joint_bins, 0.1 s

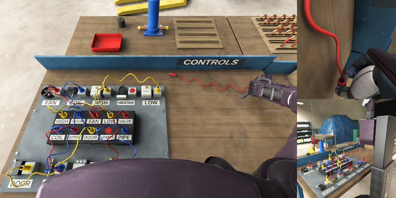R joints 63 58 -114 57 10 -43 63, 491 -601 25, -12 -79 -60, 99 -15 0, 4, tips 13 26 104, 13 50 105, 5 37 58, -8 33 52, -17 34 47. Torso joints 730. Base. Head 0 62. Camera 115 -4 612, 47 0 -88, 0 -100 0

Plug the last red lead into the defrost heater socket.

139 133 120 142 131 120 126 0 128 128 128 128 128 128 128 128 128 128 128 128 128 128 128 129 128 128 128 128 128
